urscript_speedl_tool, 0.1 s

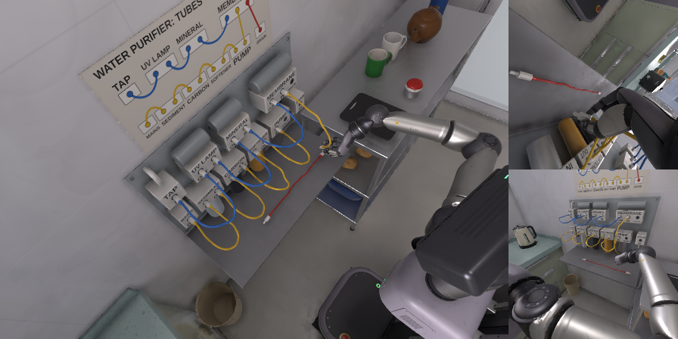R 127 846 584, -83 41 38, -17 46 -87, 3, tips 13 29 104, 13 50 105, 5 38 53, -8 36 47. Base. Camera 1786, -13 85 51, 99 15 0

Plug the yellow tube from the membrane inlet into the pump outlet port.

speedl(in_tool([-0.012, -0.043, -0.015, 0.01, -0.45, -0.60]), a=5)
rq_move(255)
set_thumb([0.000, 0.000, 0.000])
set_index([0.000, 0.000, 0.000])
set_middle([0.000, 0.000, 0.000])
set_ring([0.000, 0.000, 0.000])
set_base([0.000, 0.000, 0.00])
